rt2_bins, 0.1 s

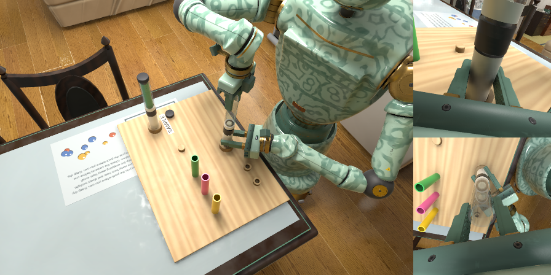R 484 -75 974, 0 0 -100, -98 -21 0, 33. L 488 -79 784, 55 -82 -13, -83 -55 -1, 33. Base. Camera 891 237 1568, -38 -39 -84, -74 68 2

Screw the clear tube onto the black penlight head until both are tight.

0 128 128 128 127 128 86 188 128 128 128 128 128 128 198 128 128 128
